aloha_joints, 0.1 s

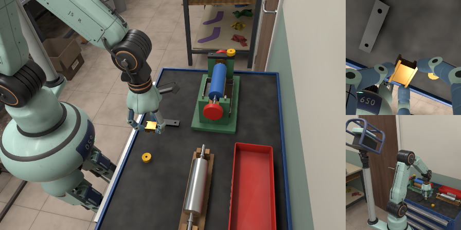R joints 10 12 121 0 44 91, 382 -73 1036, -2 -1 -100, -19 -98 2, 35, tips 0 -22 146, 26 14 147, -22 13 146. Torso joints 319. Base. Camera 542 -523 1572, -13 67 -74, 99 6 -12
[0.178, 0.211, 2.115, -0.006, 0.765, 1.594, 0.25, 0.000, -0.022, 0.146, 0.026, 0.014, 0.147, -0.022, 0.013, 0.146, 0.319, 0.000, 0.000, 0.000]

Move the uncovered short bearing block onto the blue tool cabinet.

[0.186, 0.268, 2.174, -0.012, 0.655, 1.594, 0.14, 0.000, -0.015, 0.143, 0.014, 0.009, 0.142, -0.010, 0.009, 0.142, 0.319, 0.000, 0.000, 0.000]
